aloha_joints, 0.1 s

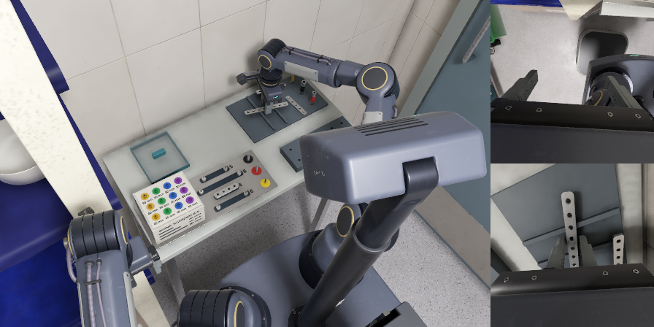R joints 30 57 46 69 -60 76 -55, 588 -285 889, 0 0 -100, 97 -23 0, 22. L joints -34 -36 -17 119 -29 101 16, 191 312 1124, 0 0 -100, 0 -100 0, 110. Torso joints 515. Base. Camera -126 276 1944, 45 -31 -84, -52 -85 4
[-0.585, -0.622, -0.289, 2.085, -0.504, 1.766, 0.286, 1.00, 0.523, 1.000, 0.806, 1.206, -1.054, 1.329, -0.959, 0.20, 0.515, 0.000, 0.000, 0.000]

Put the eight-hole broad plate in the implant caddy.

[-0.585, -0.622, -0.289, 2.085, -0.504, 1.766, 0.286, 1.00, 0.523, 1.000, 0.806, 1.205, -1.054, 1.329, -0.959, 0.00, 0.515, 0.000, 0.000, 0.000]
